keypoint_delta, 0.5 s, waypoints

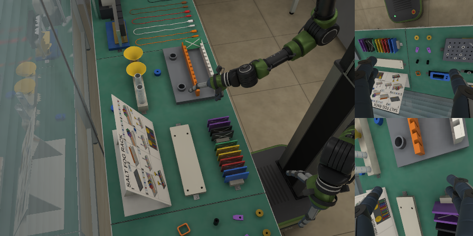R 122 1156 917, -43 88 20, 90 42 5, 118, tips 0 -68 146, 12 67 147, -12 67 147. L 355 927 343, -18 96 22, 5 23 -97, 126, tips 0 75 145, 12 -74 147, -12 -74 147. Base. Camera 1299, 0 83 56, 100 0 0

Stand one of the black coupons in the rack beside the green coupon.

R531518379573572486588476497i500500500m500500500 L500500500500500500500500500 B500500500
